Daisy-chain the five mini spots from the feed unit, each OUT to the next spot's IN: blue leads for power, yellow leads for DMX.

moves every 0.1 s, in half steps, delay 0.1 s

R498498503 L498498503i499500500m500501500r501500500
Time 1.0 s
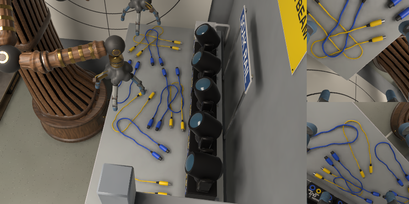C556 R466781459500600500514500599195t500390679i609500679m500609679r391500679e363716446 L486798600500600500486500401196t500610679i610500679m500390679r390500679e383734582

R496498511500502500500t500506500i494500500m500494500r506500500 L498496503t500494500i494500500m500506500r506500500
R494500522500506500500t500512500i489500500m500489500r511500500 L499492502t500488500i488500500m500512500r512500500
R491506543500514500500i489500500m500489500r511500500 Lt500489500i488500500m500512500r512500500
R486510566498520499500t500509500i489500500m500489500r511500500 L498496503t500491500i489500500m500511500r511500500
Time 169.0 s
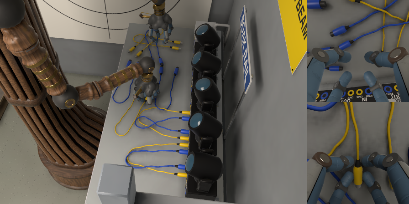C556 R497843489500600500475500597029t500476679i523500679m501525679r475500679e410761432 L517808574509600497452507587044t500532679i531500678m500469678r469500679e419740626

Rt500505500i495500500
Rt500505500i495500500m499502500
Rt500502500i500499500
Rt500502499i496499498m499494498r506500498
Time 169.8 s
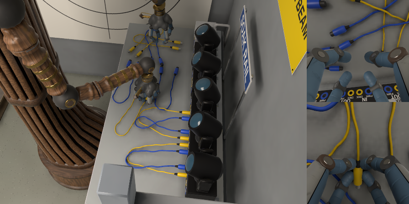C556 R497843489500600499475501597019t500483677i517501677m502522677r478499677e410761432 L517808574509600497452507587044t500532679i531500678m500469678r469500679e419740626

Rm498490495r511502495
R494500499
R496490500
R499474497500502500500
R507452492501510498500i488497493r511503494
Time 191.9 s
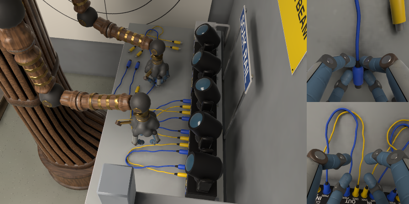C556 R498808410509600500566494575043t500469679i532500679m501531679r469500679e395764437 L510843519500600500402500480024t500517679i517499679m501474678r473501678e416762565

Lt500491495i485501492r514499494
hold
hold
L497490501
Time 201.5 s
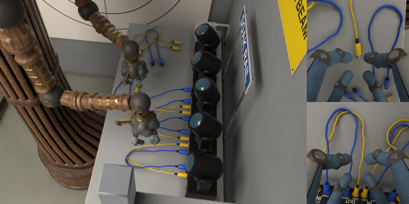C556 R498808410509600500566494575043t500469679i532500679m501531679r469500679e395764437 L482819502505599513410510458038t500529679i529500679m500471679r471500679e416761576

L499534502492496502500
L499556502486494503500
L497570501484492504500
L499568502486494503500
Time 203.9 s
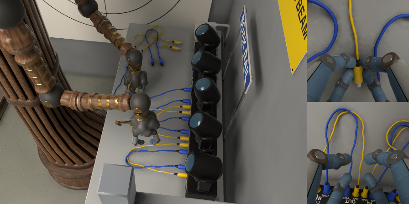C556 R498808410509600500566494575043t500469679i532500679m501531679r469500679e395764437 L482843502500600500413500451020t500517677i517499678m501478677r477502677e415761582

L520440505501516498500
L540432507502532497500
L560432508500548496500i487503493r511496495e524498479
L574440509500558493500e539494489
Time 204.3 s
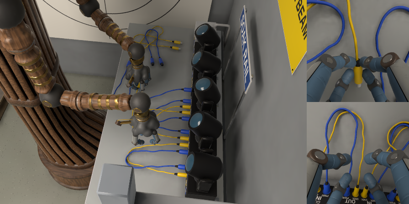C556 R498808410509600500566494575043t500469679i532500679m501531679r469500679e395764437 L487831503502600500407502464019t500517677i517499678m501478677r477502677e418760582

L583454512499564490500e562482516
L592468513494570487500
L596482515488572486500
L595496517483572485500m497510495
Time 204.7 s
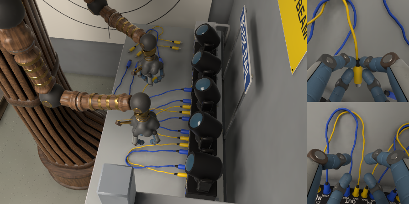C556 R498808410509600500566494575043t500469679i532500679m501531679r469500679e395764437 L506820505507600496401507512020t500517677i517499678m502478677r477501677e431756584

L594508519478572487500
L590522517474568489500
L584534515475558492500
L568536510480540495500
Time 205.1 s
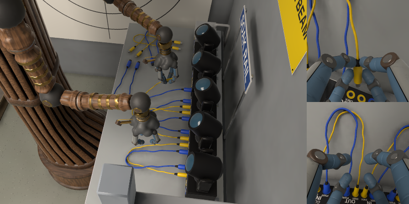C556 R498808410509600500566494575043t500469679i532500679m501531679r469500679e395764437 L527822507509597477422521559020t500517677i517499678m501478677r477501678e446747596

L551530507486524496500i487504493r511496494
L530522504e529484494
L515516502497502498500
hold
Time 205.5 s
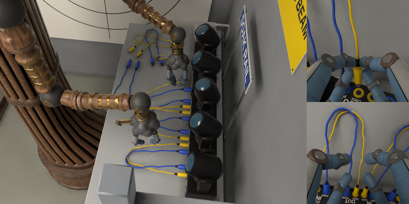C556 R498808410509600500566494575043t500469679i532500679m501531679r469500679e394764437 L539829508504594465437529572020t500517677i517500678m501478677r477501677e456741596

hold
hold
Lt501493496i486504492m496510495
L500500500501500498500
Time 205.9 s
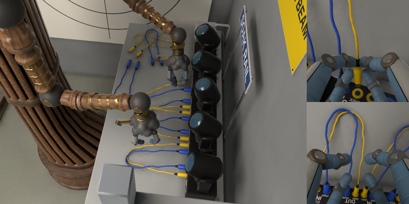C556 R498808410509600500566494575043t500469679i532500679m501531679r469500679e394764437 L540830508505593465437530572020t500517677i517500678m501478677r478501677e456741596

L508500498500500496500
L517500499498500492500
L520500498498502492500
L517500499499502495500
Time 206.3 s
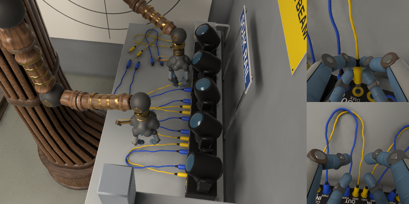C556 R498808410509600500566494575043t500469679i532500679m501531679r469500679e394764437 L542830507508593464438533572020t500517677i517500678m501478677r477501677e456741595

L514500499499500497500t501493496i486505492m495510495r511495494
L513498498
L508498498
L508498498
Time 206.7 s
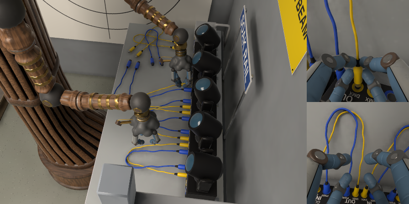C556 R498808410509600500566494575043t500469679i532500679m501531679r469500679e394764437 L546830507510593463440535572020t500517677i517500678m501478677r477501677e458740594

L507498500
L507498500
Lt501492496i486505492r510493495
hold
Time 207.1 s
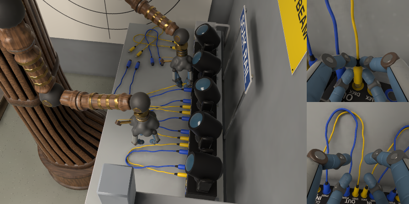C556 R498808410509600500566494575043t500469679i532500679m501531679r469500679e394764437 L548830507510592463439535571020t500518677i517500678m501479677r478502677e459740593

hold
L503498502499498490500t501484490i475504484m495520488r521493488
L502498501498496480500t501473481i462503470m495534476r535493475
L501496503497494477500t501469478i457503464m495539471r540494470
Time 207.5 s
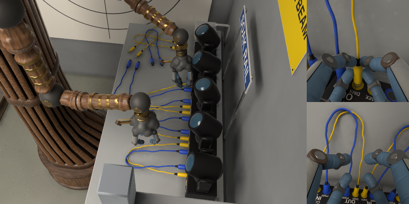C556 R498808410509600500566494575043t500469679i532500679m501531679r469500679e395764437 L548831507514592463439537570019t500518678i517501678m502479677r478502677e457741594

L501494503497492477500t501470478m494538471
L503490502497492477500t501471479i457505464e458520508
L505488503497492477500t501472479m492536472
L511488504t502472480i457507464m490533475r533490474
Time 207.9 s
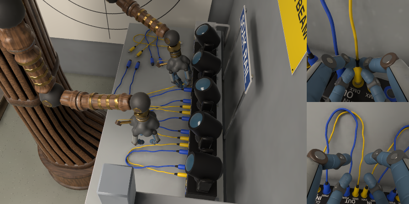C556 R498808410509600500566494575043t500469679i532500679m501531679r469500679e395764437 L548830507530588463442548566012t500515676i515498677m505484675r483504675e446747595

L516486505t502472480i457508464
L518488506t502473480i459510465r530486476
L524488507t502473480i459511465m488532475
L528488507t500474481i460503467m495535472r533493473
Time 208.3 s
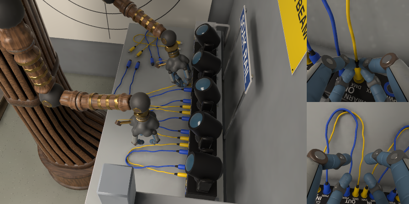C556 R498808410509600500566494575043t500469679i532500679m501531679r469500679e395764437 L548829506534586463444550565010t500514676i514497676m505484675r486507674e444748596

L530488508
L526490506
L529492506
L530492504
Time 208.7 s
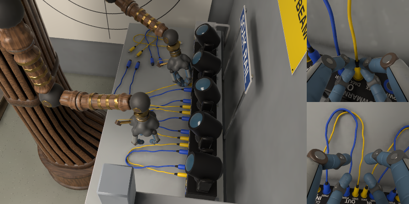C556 R498808410509600500566494575043t500469679i532500679m501531679r469500679e395764437 L550828507533587462443550566010t500515676i515497676m507485674r487508674e446747596

hold
hold
L516494505t500485491i477501485m496518488r517496488
L505496503t500499500i499500500m500500501r500499500
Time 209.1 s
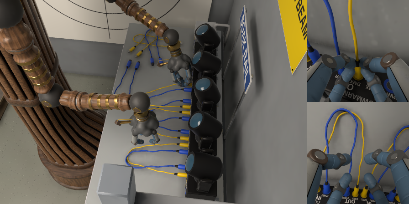C556 R498808410509600500566494575043t500469679i532500679m501531679r469500679e395764436 L550828507533587463443550566010t500515676i515498676m507486674r487509673e447746595

L501498503t500501500i501500500m500499500r499500500
L496500502t500501500i501500500m500498500r498500500
L496500500t500501499i500500499m500498499r498500500
L496498500t500499499i497500499m500501499r501500499
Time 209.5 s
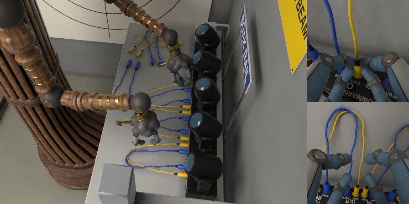C556 R499808410509600500566494575043t500469679i532500679m501531679r469500679e395764437 L550828507535586462444551565014t500518677i518498678m508484675r485508674e444748596

L491492504t500505499i504501499m499496500r496500500
L485482505501500498500t500511501i511502500m496491502r490496502
L474464505507500500500t500513502i514502501m495489504r488494504
L461450507514498504500t500506502i508501502m495492504r491494504
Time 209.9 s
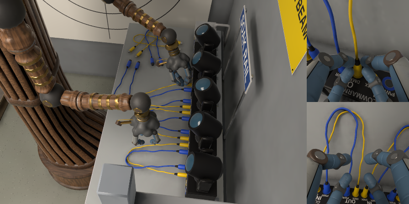C556 R498808410509600500566494575043t500469679i532500679m501531679r469500679e395764437 L549826508536586463444551565022t500522676i521499677m506481675r481508674e442749597

L457448514524500507500m496495503r495496503e512488514
L459454527529502510500t500499501r498497502e528478519
L471472557524504510500e525474531
L486490590519506511500e515472546
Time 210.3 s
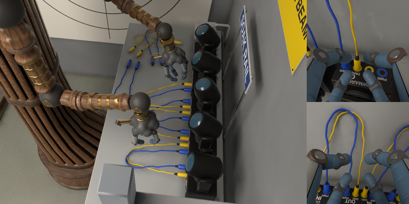C556 R498808410509600500566494575043t500469679i532500679m501531679r469500679e395764437 L540816512532592477442539572037t500529678i530500679m501472679r472501678e442747600

L495500611515508514500r499500500
L498502617515510514500
L497504619515508514500
L498504617513508513500m500499500
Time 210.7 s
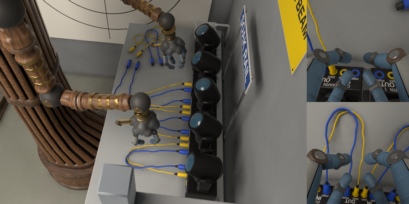C556 R498808410509600500566494575043t500469679i532500679m501531679r469500679e395764437 L538816534524596487444524579037t500529679i529500679m500472679r471500679e442741611

L499502616513508510500
L500500614511506509500e501464549
L499500616508506507500e494464550
L498502617505506503500e481470547
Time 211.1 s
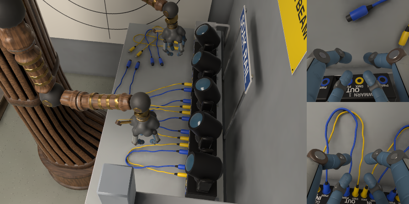C556 R498808410509600500566494575043t500469679i532500679m501531679r469500679e395764437 L538817561516599495447513584038t500529679i529500679m500471679r471500679e441734623

L496506612503506502500
L496508605502506501500
L496504577500506500500
L496502549
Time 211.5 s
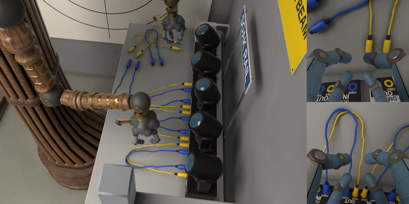C556 R498808410509600500566494575043t500469679i532500679m501531679r469500679e394764437 L538818586514599496451510587038t500529679i529500679m500471679r471500679e435729632

L498500522
hold
hold
hold
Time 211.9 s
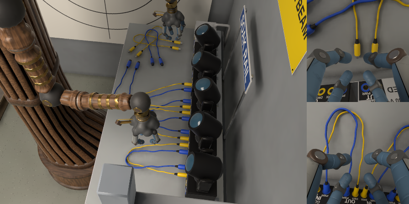C556 R498808410509600500566494575043t500469679i532500679m501531679r469500679e395764437 L537819593514599495452511587038t500529679i529500679m500471679r471500679e433727635

hold
hold
L498498496
hold
hold
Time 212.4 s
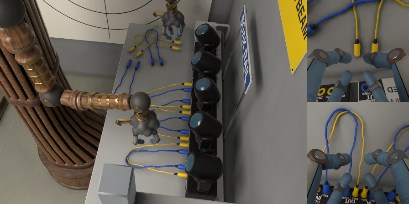C556 R498808410509600500566494575043t500469679i532500679m501531679r469500679e395764437 L537819593514599496452510587038t500529679i529500679m500471679r471500679e433727635

hold
L497514498502500504500
L497534498502500508500
L499554495503500514500
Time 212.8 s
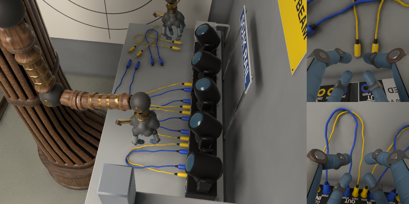C556 R498808410509600500566494575043t500469679i532500679m501531679r469500679e395764437 L537820593512599496452509587038t500529679i529500679m500471679r471500679e434728634

L499568497505498515500
L498568496504498512500e545508464
L498558496504500509500e536504470
L497544498502500504500
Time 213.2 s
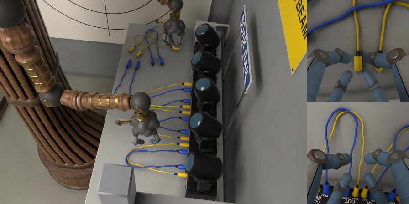C556 R498808410509600500566494575043t500469679i532500679m501531679r469500679e395764437 L537835592502600499451502587038t500529679i529500679m500471679r471500679e443729627

L497532498t500497500i498500500m500503500r503500500
L496520500t500495500i496500500m500505500r505500500
L497510501t500495500
Lt500495500i495500500m500505500r505500500
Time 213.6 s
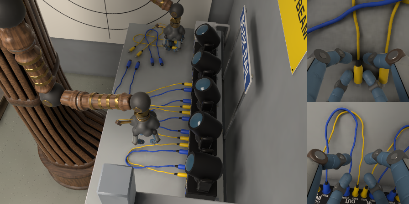C556 R498808410509600500566494575043t500469679i532500679m501531679r469500679e394764437 L537843592500600500451500587034t500526679i528500679m500473679r473500679e446731623

L498504496t500496500i495500500m499500500r499500500
Lt500495500r499500500
Lt500495500i495500500
Lt500496500i496500500
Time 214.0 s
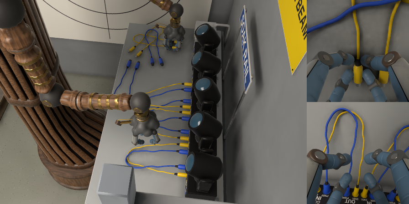C556 R498808410509600500566494575043t500469679i532500679m501531679r469500679e395764437 L537843592500600500451500587025t500520679i522500679m501476679r475501679e446731623

Lt500498500i496501500
Lt500501500i495501500
Lt500497499i496501498m500505498r505500498
Lt500493496i491500495m500511495r511499495
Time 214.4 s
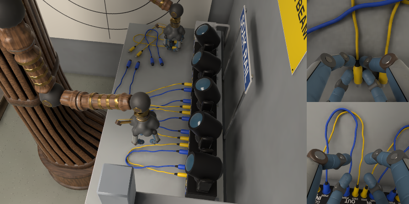C556 R498808410509600500566494575043t500469679i532500679m501531679r469500679e395764437 L537843592500600500451500587024t500518679i519500679m500475679r474501679e446731623

Lt500489494i488500492m500515492r516499492
Lt500491495m499513493r514499493
L499500497i488501493r512499494
L499490497i489503494m497511495r509497496
